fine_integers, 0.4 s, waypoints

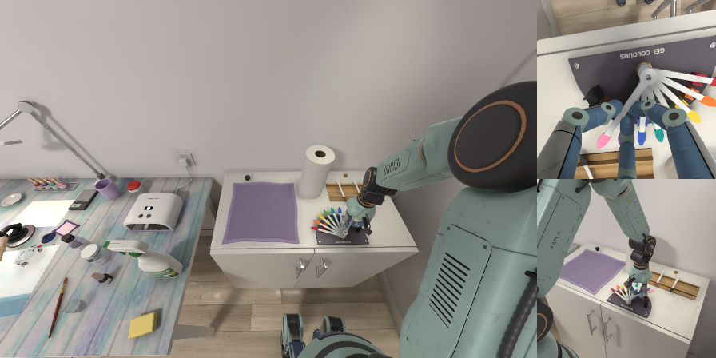R 398 -84 54, 1 0 -100, 56 83 0, 9, tips 0 -14 148, 11 7 146, -9 6 147. Base. Camera 51 215 697, 65 4 -76, 6 -100 0
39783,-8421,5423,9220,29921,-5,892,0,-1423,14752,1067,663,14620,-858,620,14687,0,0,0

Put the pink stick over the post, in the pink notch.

39776,-8438,5235,9215,29923,-5,0,0,-1005,14537,947,401,14520,-735,338,14586,-4,-22,0
